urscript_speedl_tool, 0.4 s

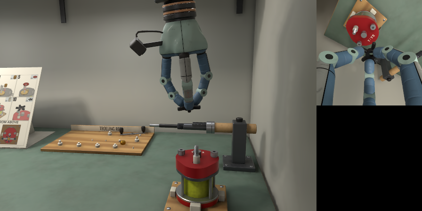R 57 93 505, 10 99 6, 8 -7 99, 17, tips 0 -18 146, 14 8 145, -13 8 146. Base. Camera 309, 0 20 98, 100 3 0

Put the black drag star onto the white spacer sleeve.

speedl(in_tool([-0.022, -0.081, 0.100, 0.13, 0.17, 0.13]), a=5)
rq_move(251)
set_thumb([0.000, 0.000, 0.000])
set_index([0.000, 0.000, 0.000])
set_middle([0.000, 0.000, 0.000])
set_base([0.000, 0.000, 0.000])
